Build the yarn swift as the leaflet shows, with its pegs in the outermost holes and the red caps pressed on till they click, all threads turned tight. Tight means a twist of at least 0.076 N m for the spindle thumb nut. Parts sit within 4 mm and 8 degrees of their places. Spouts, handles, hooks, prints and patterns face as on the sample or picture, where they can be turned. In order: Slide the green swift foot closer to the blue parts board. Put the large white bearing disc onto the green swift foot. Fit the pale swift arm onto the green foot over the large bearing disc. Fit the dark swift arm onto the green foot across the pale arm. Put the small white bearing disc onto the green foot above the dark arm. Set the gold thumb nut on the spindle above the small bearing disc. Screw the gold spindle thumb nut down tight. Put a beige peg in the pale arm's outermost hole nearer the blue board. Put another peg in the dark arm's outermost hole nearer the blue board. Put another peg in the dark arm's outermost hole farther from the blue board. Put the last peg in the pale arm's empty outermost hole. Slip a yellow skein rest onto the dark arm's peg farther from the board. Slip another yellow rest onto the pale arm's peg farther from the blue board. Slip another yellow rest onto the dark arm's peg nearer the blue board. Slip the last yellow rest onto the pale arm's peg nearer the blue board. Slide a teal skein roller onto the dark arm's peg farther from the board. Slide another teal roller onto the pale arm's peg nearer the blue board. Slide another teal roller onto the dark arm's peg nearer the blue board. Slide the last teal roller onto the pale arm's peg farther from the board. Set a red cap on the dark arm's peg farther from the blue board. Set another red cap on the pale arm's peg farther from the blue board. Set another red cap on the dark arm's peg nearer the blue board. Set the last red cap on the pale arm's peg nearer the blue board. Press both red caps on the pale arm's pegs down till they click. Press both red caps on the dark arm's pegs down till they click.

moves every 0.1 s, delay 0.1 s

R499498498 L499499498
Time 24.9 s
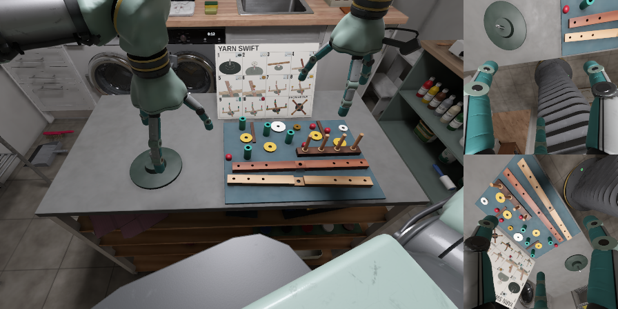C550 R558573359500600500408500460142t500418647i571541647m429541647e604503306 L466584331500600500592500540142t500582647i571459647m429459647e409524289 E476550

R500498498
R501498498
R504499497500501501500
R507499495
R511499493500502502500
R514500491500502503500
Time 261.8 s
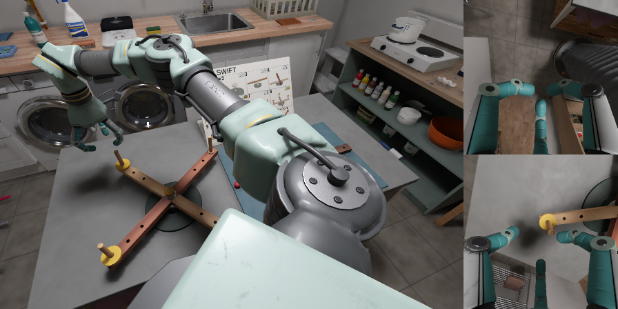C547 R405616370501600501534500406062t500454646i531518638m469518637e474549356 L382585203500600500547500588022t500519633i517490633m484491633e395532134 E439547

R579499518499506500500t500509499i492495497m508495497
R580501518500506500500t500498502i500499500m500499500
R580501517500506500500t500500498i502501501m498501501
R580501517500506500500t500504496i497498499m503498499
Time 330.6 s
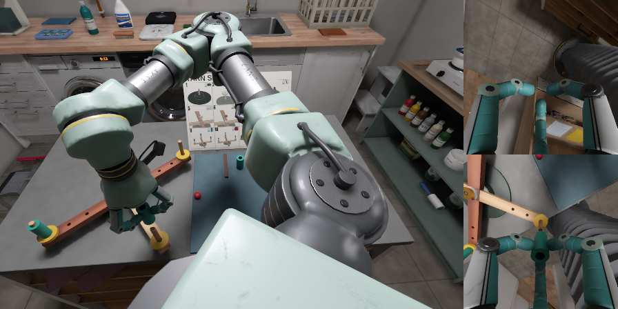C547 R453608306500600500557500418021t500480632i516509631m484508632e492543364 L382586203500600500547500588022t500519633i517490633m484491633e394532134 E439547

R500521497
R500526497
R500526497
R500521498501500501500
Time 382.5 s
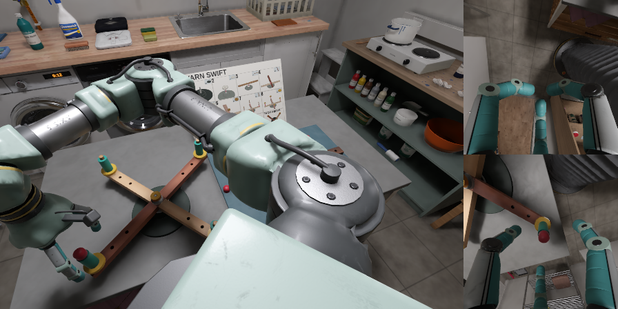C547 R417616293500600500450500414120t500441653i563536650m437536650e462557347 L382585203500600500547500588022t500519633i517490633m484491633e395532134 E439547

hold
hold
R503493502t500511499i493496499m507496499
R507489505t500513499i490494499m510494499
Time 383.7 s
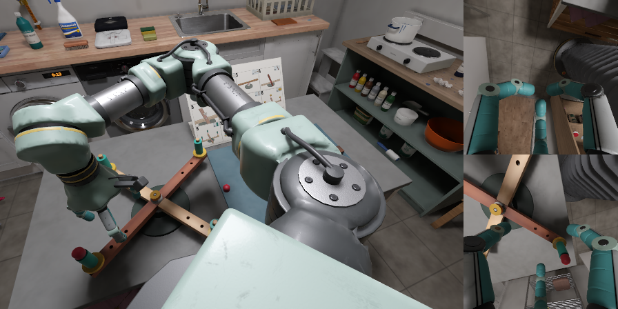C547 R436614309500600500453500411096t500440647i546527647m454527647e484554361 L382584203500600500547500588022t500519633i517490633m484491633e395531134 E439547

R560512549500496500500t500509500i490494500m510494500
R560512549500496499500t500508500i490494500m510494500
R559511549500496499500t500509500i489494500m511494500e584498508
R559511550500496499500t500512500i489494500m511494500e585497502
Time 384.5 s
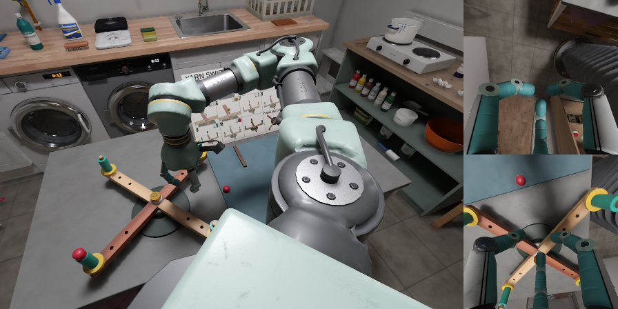C547 R471623339500600499461499408042t500465647i522513647m477513647e535555368 L381585203500600500547500588022t500519633i517490633m484491633e394532134 E439547

R559511549501496500500t500503499i493496498m507496498
R559511549500496500500t500512495i481489491m519489491
R559511549500496500500t500503499i497498498m503498498
R559511549500496500500t500510497i492495495m508495495
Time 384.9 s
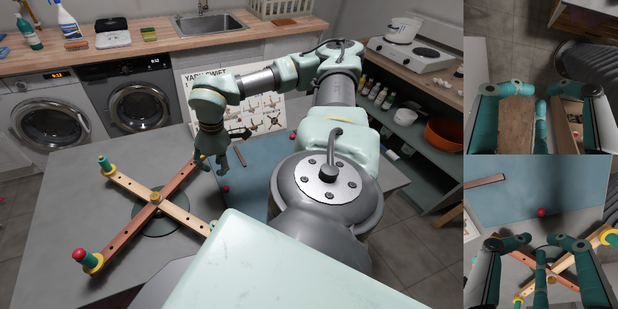C547 R488626354500600499465499406021t500476645i514508644m486508644e557555362 L381585203500600500547500588022t500519633i517490633m484491633e394532134 E439547

R559511549501496500500t500497503i510506505m490506505
R559510549501496500500i509505504m491505504
R559510549501496500500e531497479
R559510549501496499500e525498483
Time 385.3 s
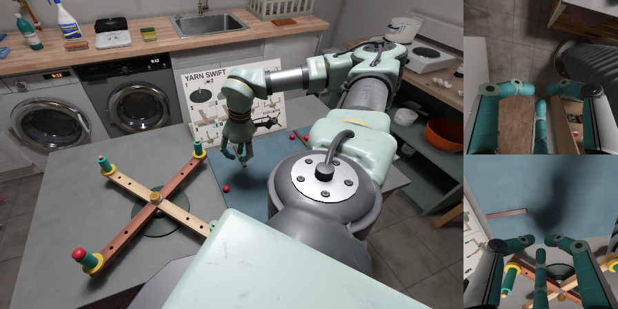C547 R505630369499600499469499405022t500479646i516509645m484509645e572553354 L381585203500600500547500588022t500519633i517490633m484491633e394532134 E439547

R559511549501496500500e519500486
R559511549501496500500e514499489
R559511549501496500500e510499492
R559511549501496500500e504501497
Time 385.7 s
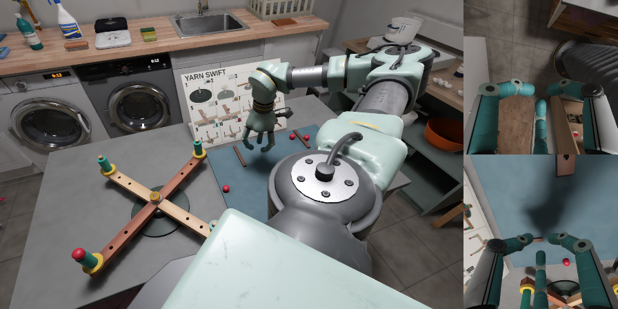C547 R523634385500600499473499404029t500477647i519511646m481511646e579552348 L381585203500600500547500588022t500519633i517490633m484491633e394532134 E439547

R559510548501496500500e500502501
R559510548500496499500e494502505
R558510548501495499500e489503510
R556511547e482505513
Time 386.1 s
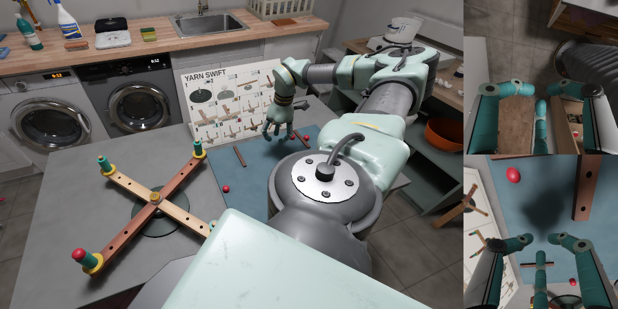C547 R540637400499600499477499403029t500477647i519511646m481511646e580552347 L381585203500600500547500588022t500519633i517490633m484491633e393532134 E439547

R551512542501496500500e479508515
R543513535501497500500
R531513525
R520512516
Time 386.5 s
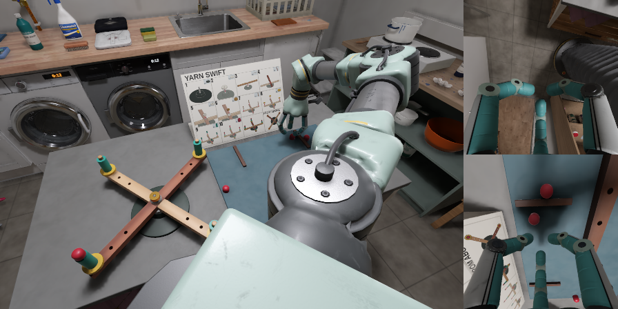C547 R556641413500600499481499402029t500477647i519511646m481511646e575554351 L381585203500600500547500588022t500519633i517490633m484491633e393532134 E439547

hold
hold
R502500500
hold
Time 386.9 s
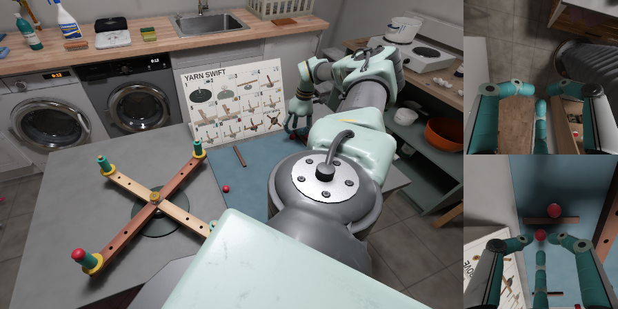C547 R561645417500600500482500402029t500477647i519511646m481511646e571555354 L381585203500600500547500588022t500519633i517490633m484491633e394532134 E439547

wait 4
R500498498
R499498497
hold
hold
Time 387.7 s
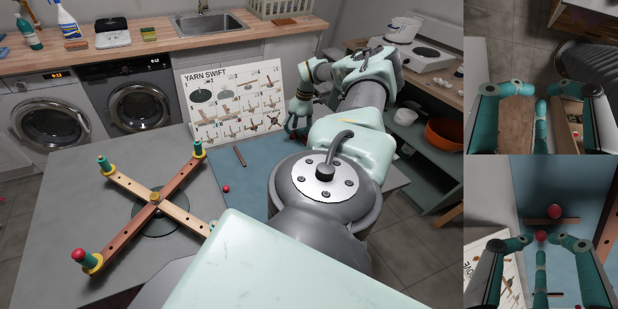C547 R561645417500600500482500402029t500477647i519511646m481511646e571555354 L381585203500600500547500588022t500519633i517490633m484491633e393532134 E439547

R500498498
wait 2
R500503498500499500500
R499509498
R499516499
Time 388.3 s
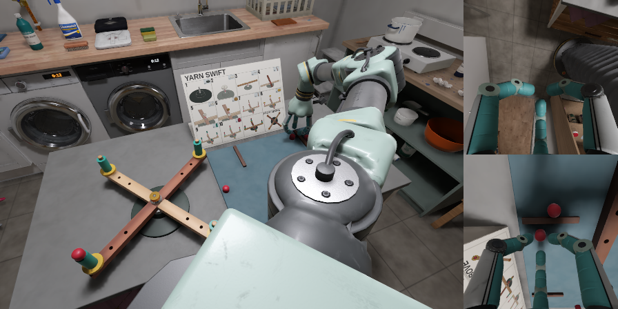C547 R561645417500600500482500402029t500477647i519511646m481511646e571555354 L381585203500600500547500588022t500519633i517490633m484491633e393532134 E439547

R499519499
R500518500
R501514499
hold
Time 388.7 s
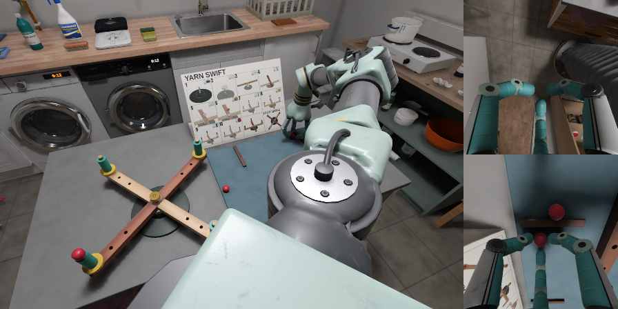C547 R560651417500600500482499402029t500477647i519511646m481511646e567557357 L381585203500600500547500588022t500519633i517490633m484491633e393532134 E439547

hold
R500500498
hold
hold
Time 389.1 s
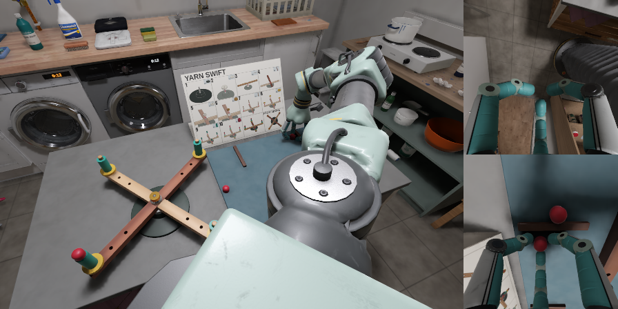C547 R561653417500600500482500402029t500477647i519511646m481511646e566557357 L381585203500600500547500588022t500519633i517490633m484491633e393532134 E439547

hold
Rt500505500i497498500m503498500
Ri496498500m504498500
Rt500506499i496498500m504498500
Rt500506499i496498500m504498500
Rt500501500i500500501m502499500
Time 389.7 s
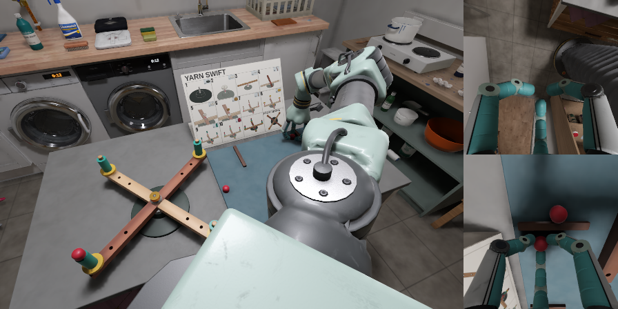C547 R560653417500600500482500402022t500482647i516510646m484510647e566557357 L381585203500600500547500588022t500519633i517490633m484491633e394532134 E439547

Rt500503499i496497498m504497498
Rt500506497i492495496m508495496
Rt500508496i490494495m510494495
R500497499i491495495m509495495
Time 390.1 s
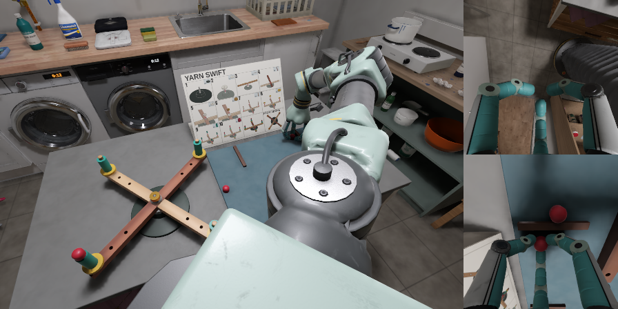C547 R560653417500600500482500402019t500483647i515509646m485509646e566557357 L381585203500600500547500588022t500519633i517490633m484491633e394532134 E439547

R500492499
R499484498
R496470497
R490456495
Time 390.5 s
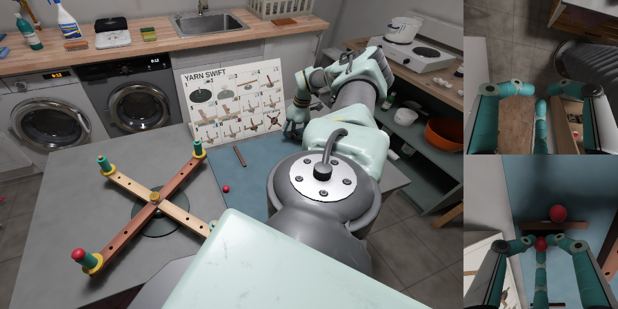C547 R560652417500600500483500402018t500483646i515509646m485509646e567557356 L381585203500600500547500588022t500519633i517490633m484491633e394532134 E439547

R479446492
R467442488
R453446484
R443454480
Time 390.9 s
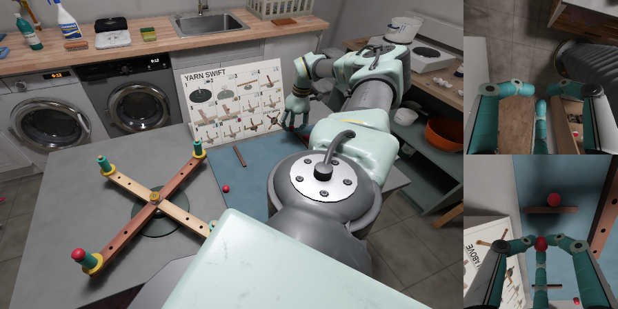C547 R555639415500600500483500402018t500483646i515509646m485509646e574554352 L381585203500600500547500588022t500519633i517490633m484491633e393532134 E439547

R435464477
R431473476
R428480475
R427485474
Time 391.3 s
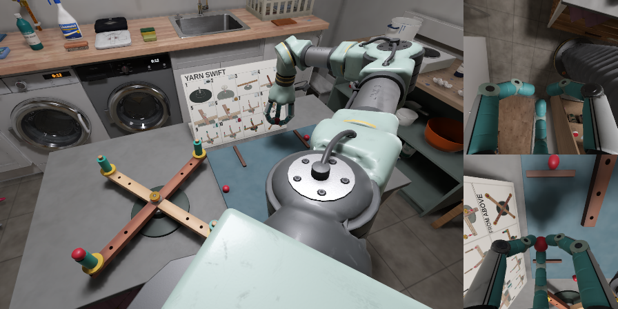C547 R537626409500600500482500402018t500483646i515509646m485509646e575551352 L381585203500600500547500588022t500519633i517490633m484491633e393532134 E439547

R426489474
R426490473
R426491473
R425491473
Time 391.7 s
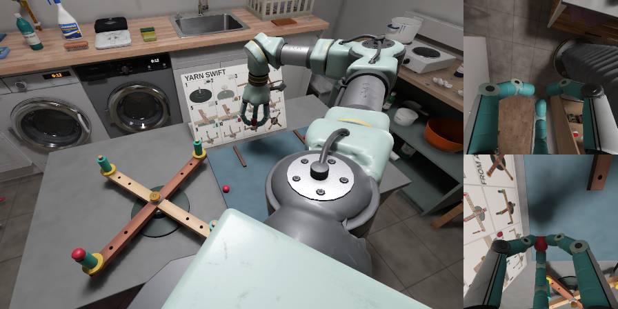C547 R515623402500600500482500402018t500483646i515509646m485509646e568552356 L381585203500600500547500588022t500519633i517490633m484491633e394532134 E439547

R425491474
R426490474e449506522
R426490474e445505520
R426490473e442502518
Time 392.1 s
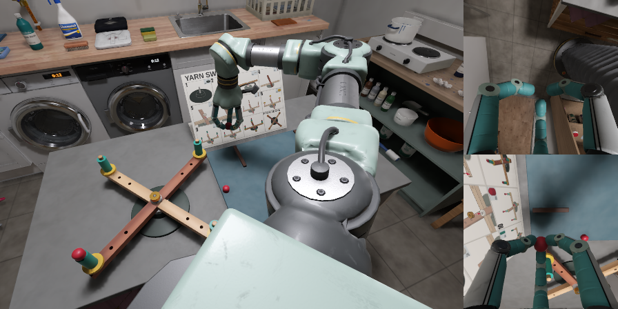C547 R493621395500600500482500402018t500483646i515509646m485509646e555555362 L381585203500600500547500588022t500519633i517490633m484491633e394532134 E439547

R426490474
R426491473i491496496m508494496
R426490474
R426491474
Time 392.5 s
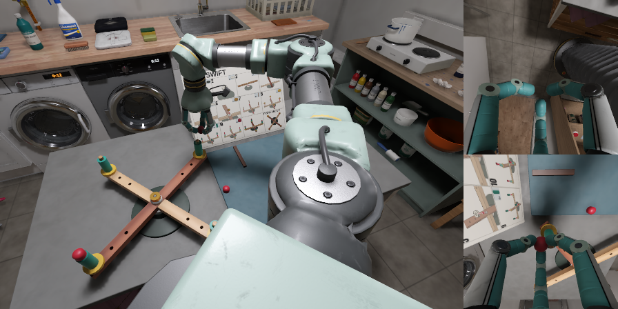C547 R470619387500600500482500402018t500483646i515509646m485509646e538556367 L381586203500600500547500588022t500519633i517490633m484491633e394532134 E439547

R426490474500499501500
R426491474
R426491474
R426490474
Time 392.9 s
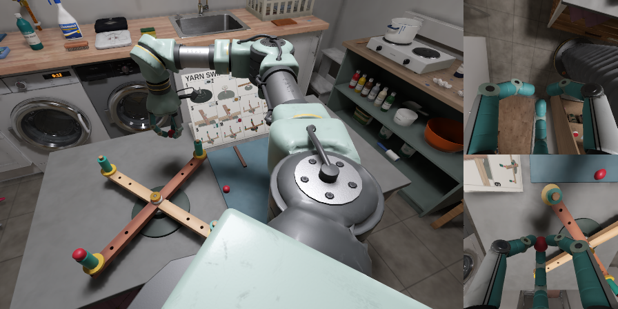C547 R448616380500600500483500401018t500483646i515509646m485509646e518556369 L382586203500600500547500588022t500519633i517490633m484491633e394532133 E439547

R426490473
R426490473
R427491474
R428492475
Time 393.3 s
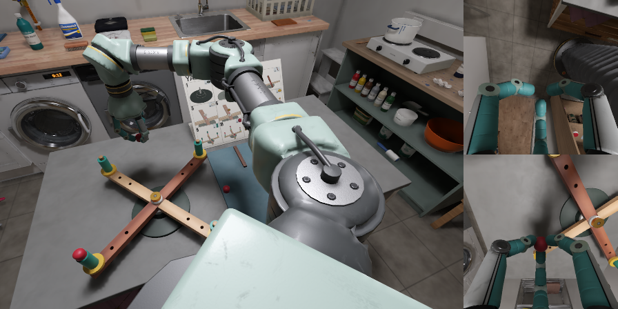C547 R423614371500600499483499401018t500483646i515509646m485509646e491555364 L382586203500600500547500588022t500519633i517490633m484491633e394532133 E439547

R435495477
R445499480
R461503485
R475506490
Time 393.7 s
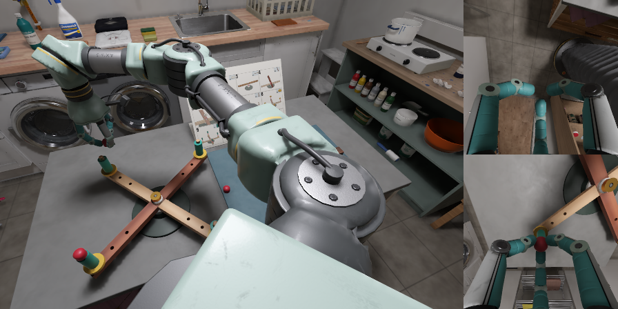C547 R405612365500600499483499401018t500483646i515509646m485509646e476554356 L382586203500600500547500588022t500519633i517490633m484491633e395532134 E439547

R488506495
hold
hold
hold
